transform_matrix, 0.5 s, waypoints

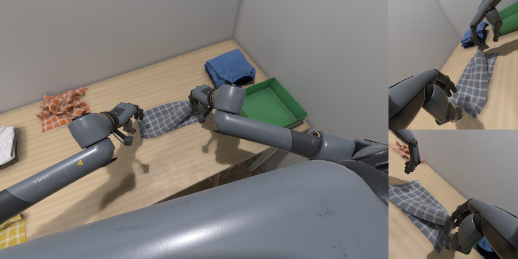R 484 -136 89, 10 3 -99, 95 28 10, 36, tips 17 20 124, 26 73 125, 6 73 124, -15 73 121. L 475 106 91, 10 -5 -99, -87 49 -11, 36, tips 17 -21 124, 26 -73 124, 6 -74 125, -15 -73 121. Base. Camera 111 -17 661, 44 -12 -89, -26 -96 0
right matrix: -0.286 0.953 0.099 0.484 0.958 0.284 0.034 -0.136 0.004 0.105 -0.995 0.089; gripper: 0.036; thumb: 0.017 0.020 0.124; index: 0.026 0.073 0.125; middle: 0.006 0.073 0.124; ring: -0.015 0.073 0.121
left matrix: -0.490 -0.866 0.099 0.475 -0.872 0.487 -0.049 0.106 -0.006 -0.110 -0.994 0.091; gripper: 0.036; thumb: 0.017 -0.021 0.124; index: 0.026 -0.073 0.124; middle: 0.006 -0.074 0.125; ring: -0.015 -0.073 0.121
base: 0.000 0.000 0.000

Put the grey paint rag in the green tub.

right matrix: 0.101 0.994 0.031 0.453 0.995 -0.101 -0.015 -0.126 -0.012 0.032 -0.999 0.120; index: 0.026 0.074 0.125
left matrix: -0.825 -0.566 0.013 0.526 -0.566 0.824 -0.034 0.105 0.008 -0.036 -0.999 0.121; gripper: 0.037; thumb: 0.017 -0.020 0.124; ring: -0.014 -0.073 0.120
